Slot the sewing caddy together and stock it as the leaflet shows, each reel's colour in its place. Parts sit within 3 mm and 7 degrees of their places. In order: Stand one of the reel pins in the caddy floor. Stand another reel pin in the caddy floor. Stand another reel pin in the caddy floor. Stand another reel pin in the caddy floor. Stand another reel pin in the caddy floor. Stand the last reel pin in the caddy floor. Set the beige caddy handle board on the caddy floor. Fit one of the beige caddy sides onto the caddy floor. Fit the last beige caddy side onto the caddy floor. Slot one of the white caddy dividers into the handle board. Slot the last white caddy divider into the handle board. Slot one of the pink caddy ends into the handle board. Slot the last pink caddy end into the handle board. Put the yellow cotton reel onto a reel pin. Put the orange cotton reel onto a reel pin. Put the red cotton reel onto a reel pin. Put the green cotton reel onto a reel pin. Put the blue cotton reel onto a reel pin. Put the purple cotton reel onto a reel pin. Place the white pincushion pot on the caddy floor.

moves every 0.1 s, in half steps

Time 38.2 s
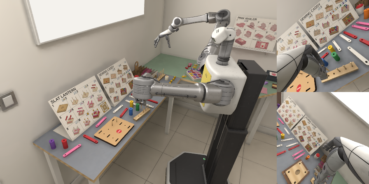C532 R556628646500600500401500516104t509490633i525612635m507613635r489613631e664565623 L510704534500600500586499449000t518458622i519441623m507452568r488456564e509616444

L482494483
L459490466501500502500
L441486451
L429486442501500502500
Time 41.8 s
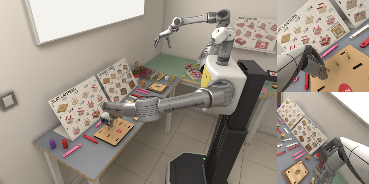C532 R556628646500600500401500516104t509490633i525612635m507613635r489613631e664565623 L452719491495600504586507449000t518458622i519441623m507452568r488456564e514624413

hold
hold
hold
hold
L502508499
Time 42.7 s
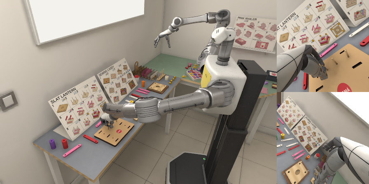C532 R556628646500600500401500516104t509490633i525612635m507613635r489613631e664565623 L452721491495600504586506449000t518458622i519441623m507452568r488456564e514625413

Lt501496499i501505498r500501501
Lt500499499i500502499r500501500
Lt500501500i500499500r500499500
Lr500499499
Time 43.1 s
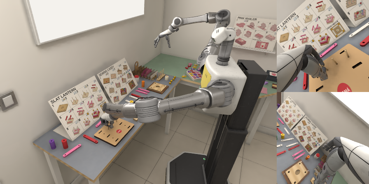C532 R556628646500600500401500516104t509490633i525612635m507613635r489613631e664565623 L452721492495600504586507449000t518459622i519439623m507452568r488456564e514625413

Li500499500
Lt500501500i500499500
Lt500503500i500497500
Lt499506500i499495500m500501504r500501503
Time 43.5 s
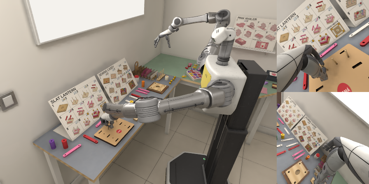C532 R556628646500600500401500516104t509490633i525612635m507613635r489613631e664565623 L452721492495600504586507449001t518461622i519437623m507452568r488456564e514625413

Lm500501507r501501505
Lm500502508r501501505
Li500499500m499500507r501500504
Lm499500502
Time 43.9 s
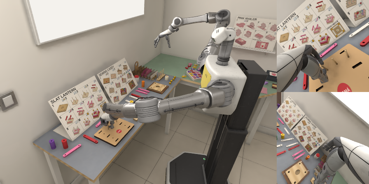C532 R556628646500600500401500516104t509490633i525612635m507613635r489613631e664565623 L452721491495600504586507449006t517465622i518433624m507453578r489457570e514625413

Lm500500502r500500502
Lm500500502
hold
L502496499m500499502
L502478499
L504460499
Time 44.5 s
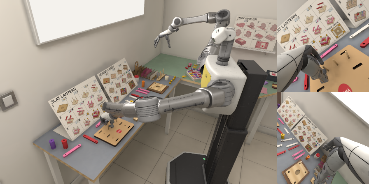C532 R556628646500600500401500516104t509490633i525612635m507613635r489613631e664565623 L452718492495600504586507449007t517465622i518433624m507453580r489457571e514624413

L518460509
L536470526
L557478542499500498500
L574482555
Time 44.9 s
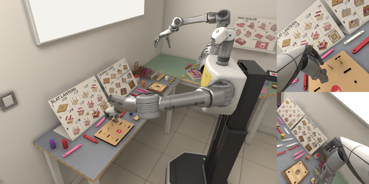C532 R556628646500600500401500516104t509490633i525612635m507613635r489613631e664565623 L462712498495600504586506449007t517466622i518433624m507453580r489457571e514620413

L583484563499500498500
L584488564
L584490564499500498500
L584494564497500497500
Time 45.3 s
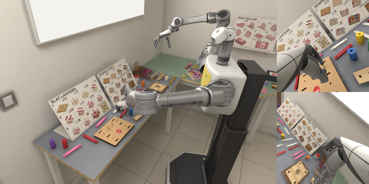C532 R556628646500600500401500516104t509490633i525612635m507613635r489613631e664565623 L480710513497600503586504449007t517466622i518433624m507453580r489457571e512620419

L584496564
L584496564499500498500
L584496564499500498500
L585500562
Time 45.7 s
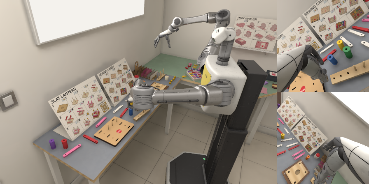C532 R556628646500600500401500516104t509490633i525612635m507613635r489613631e664565623 L498709527498600501586502449007t517466622i518433624m507453580r489457571e510622432

L583504561499500498500
L578508558
L562512546499500498500
L542516530
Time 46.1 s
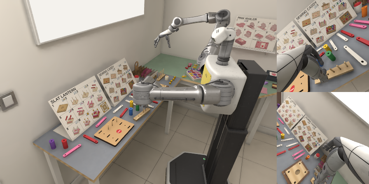C532 R556628646500600500401500516104t509490633i525612635m507613635r489613631e664565623 L513712538499600500586501449007t517466622i518433624m507453580r489457571e509626448

L521510514
hold
hold
hold
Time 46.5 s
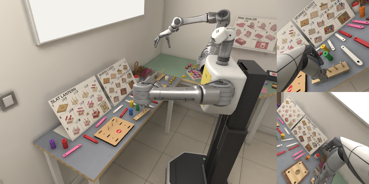C532 R556628646500600500401500516104t509490633i525612635m507613635r489613631e664565622 L514713539500600500586500449007t517466622i518433624m507453580r489457571e509627450

L501516496
L501532496
L501536498
L501528498
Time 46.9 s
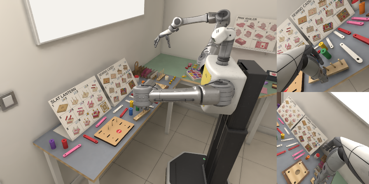C532 R556628646500600500401500516104t509490633i525612635m507613635r489613631e664565623 L514718539500600500586500449007t517466622i518433624m507453580r489457571e509631451

L503516497
L503504497
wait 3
Lt500499500i500502500
Lt501495500i501505500
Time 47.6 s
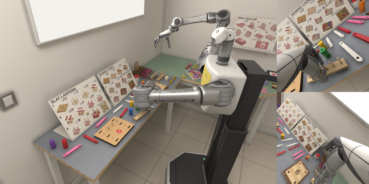C532 R556628646500600500401500516104t509490633i525612635m507613635r489613631e664565623 L514721539500600500586500449007t517465622i518433624m507453580r489457571e510633451

hold
Lt501495500i501505500
Lt501495500i500505500
Lt501496500i500505500
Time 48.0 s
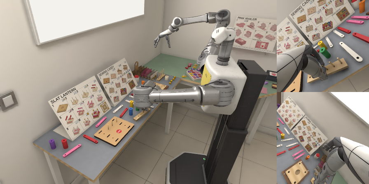C532 R556628646500600500401500516104t509490633i525612635m507613635r489613631e664565623 L514721539500600500586500449000t518459622i519439624m507453580r489457571e510633451

Lt500499500i500501500
Lt500497499i500503498m500500499r500500499
Lt500494497i501506496m500500496r500500497
Lt500493497i501508496
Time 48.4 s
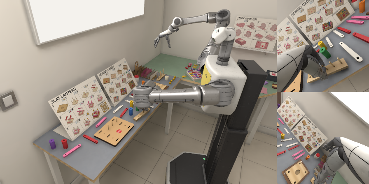C532 R556628646500600500401500516104t509490633i525612635m507613635r489613631e664565623 L514721539500600500586500449000t518459622i519440624m507453579r489457570e510633451

L502496499t500493497m500500497r500500497
L502482499t500493498m500500497r500500497
L501464498t500492498m500500497r500500497
L501444498t500492498m500500497r500500497
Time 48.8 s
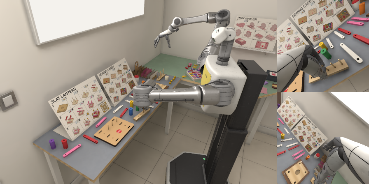C532 R556628646500600500401500516104t509490633i525612635m507613635r489613631e664565623 L514718539500600500586501449000t518458622i519441623m507453575r489457566e509630451

L502434499t500493497m500500497r500499497
L502440499
L501454498t500493497m500500497r500499497
L501472498
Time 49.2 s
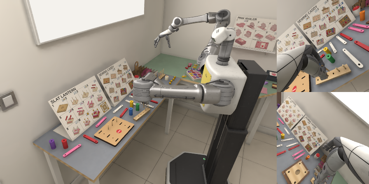C532 R556628646500600500401500516104t509490633i525612635m507613635r489613631e664565623 L514705539499600500586501449000t518458622i519441624m507453571r489456563e509621449

Lt500493497m500499497r500499498
Lt500493497r500498499
Lt500493497
Lt501493498r499501502
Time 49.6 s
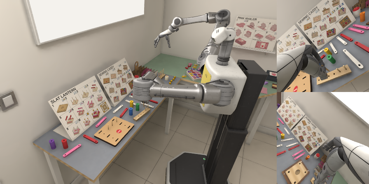C532 R556628646500600500401500516104t509490633i525612635m507613635r489613631e664565623 L514704539500600500586500449000t518458622i519441624m507452568r489454561e509621449

Lr499501502
Lr499501502
Lr500501502
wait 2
Lr500501501
hold
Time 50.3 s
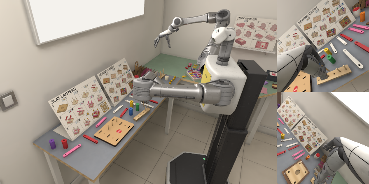C532 R556628646500600500401500516104t509490633i525612635m507613635r489613631e664565623 L514704539500600500586500449000t518458622i519441624m507452568r488457565e509621449

hold
hold
L482494481
L459490460
L439488440501502502500
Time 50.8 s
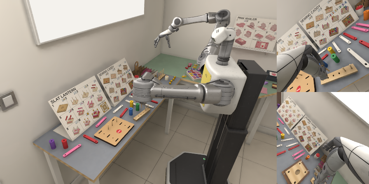C532 R556628646500600500401500516104t509490633i525612635m507613635r489613631e664565623 L508703534499600500586501449000t518458622i519441624m507452568r488457565e509619444

L427488431
L422486428501500502500
L420488427
L420490427501500502500
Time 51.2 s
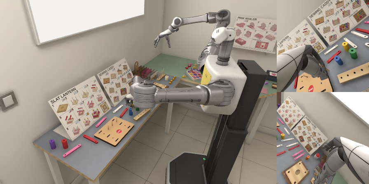C532 R556628646500600500401500516104t509490633i525612635m507613635r489613631e664565623 L490700519498600501586502448000t518458622i519441624m507452568r488457565e511615427

L422492426503500503500
L421496425503500503500
L419498425e518490449
L420500427501500504500
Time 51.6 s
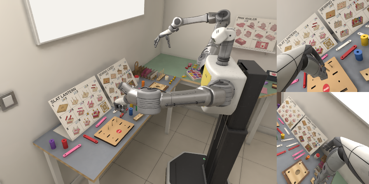C532 R556628646500600500401500516104t509490633i525612635m507613635r489613631e664565623 L472700503496600502586505448000t518458622i519441624m507452568r488457565e515613413

L422502428503498505500
L422510428
L422518428501500502500
L427532431503500505500
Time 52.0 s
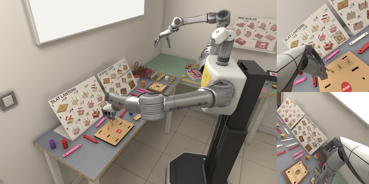C532 R556628646500600500401500516104t509490633i525612635m507613635r489613631e664565623 L455703488494600503586507449000t518458622i519441624m507452568r488457565e517615406

L436542437
L457548458
L479546478501500502500
L494530492
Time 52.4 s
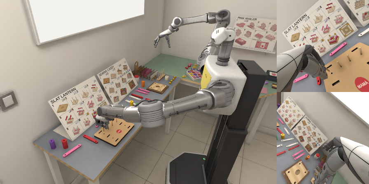C532 R556628646500600500401500516104t509490633i525612635m507613635r489613631e664565623 L446713480493600505586509449000t518458622i519441624m507452568r488457565e518623404

hold
hold
hold
L503512497498500499500
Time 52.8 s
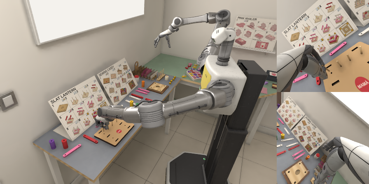C532 R556628646500600500401500516104t509490633i525612635m507613635r489613631e664565623 L446714480492600505586509449000t518458622i519441624m507452568r488457565e517624404

L503526497499500498500
L504526499
L502514499
L502504499
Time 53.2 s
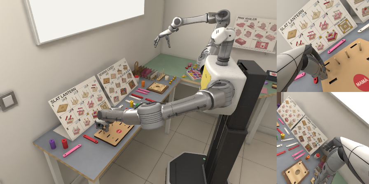C532 R556628646500600500401500516104t509490633i525612635m507613635r489613631e664565623 L446719480493600504586508449000t518458622i519441624m507452568r488457565e517627405

hold
hold
hold
L502502499
hold
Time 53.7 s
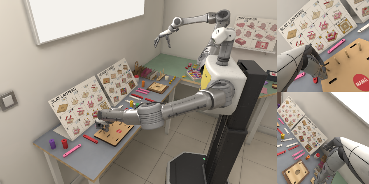C532 R556628646500600500401500516104t509490633i525612635m507613635r489613631e664565623 L446719480493600504586508449000t518458622i519441624m507452568r488457565e517627405

L502500499
hold
hold
L502506499
L502512499
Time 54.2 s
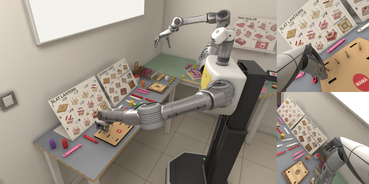C532 R556628646500600500401500516104t509490633i525612635m507613635r489613631e664565623 L446720480493600504586508449000t518458622i519441624m507452568r488457565e517628406

L502508499
hold
hold
Lt501495498i501505497r500501501
Lt500498499i500502499r500501500
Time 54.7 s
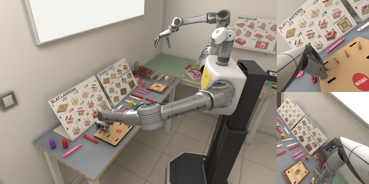C532 R556628646500600500401500516104t509490633i525612635m507613635r489613631e664565623 L446721480493600504586508449000t518458622i519441624m507452568r488457565e517628406

Lt500501500i500499500r500499500
Lr500499499
Lt500501500i500499500
Lt500501500
